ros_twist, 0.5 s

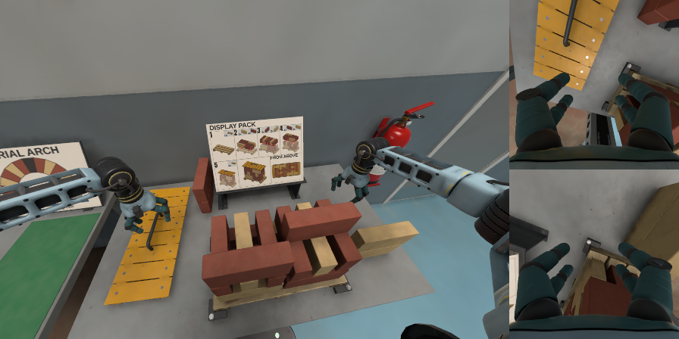R 521 -396 232, 0 0 -100, -87 -50 0, 66, tips 18 -41 131, 19 41 131, -19 41 131, -19 -41 131. L 434 310 264, 0 0 -100, 42 -91 0, 66, tips 18 41 131, 19 -41 131, -19 -41 131, -19 41 131. Base. Camera 134 -6 780, 70 -5 -71, -7 -100 0

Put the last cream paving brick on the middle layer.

right_twist: {linear: {x: 0.000, y: 0.001, z: 0.001}, angular: {x: 0.00, y: 0.00, z: 0.00}}
right_gripper: {position: 0.066}
right_thumb: {thumb_x: 0.000, thumb_y: 0.000, thumb_z: 0.000}
right_index: {index_x: 0.000, index_y: 0.000, index_z: 0.000}
right_middle: {middle_x: 0.000, middle_y: 0.000, middle_z: 0.000}
right_ring: {ring_x: 0.000, ring_y: 0.000, ring_z: 0.000}
left_twist: {linear: {x: 0.000, y: 0.001, z: 0.000}, angular: {x: 0.00, y: 0.00, z: 0.00}}
left_gripper: {position: 0.067}
left_thumb: {thumb_x: 0.000, thumb_y: 0.000, thumb_z: 0.000}
left_index: {index_x: 0.000, index_y: 0.000, index_z: 0.000}
left_middle: {middle_x: 0.000, middle_y: 0.000, middle_z: 0.000}
left_ring: {ring_x: 0.000, ring_y: 0.000, ring_z: 0.000}
cmd_vel: {linear: {x: 0.069, y: 0.118}, angular: {z: -0.553}}
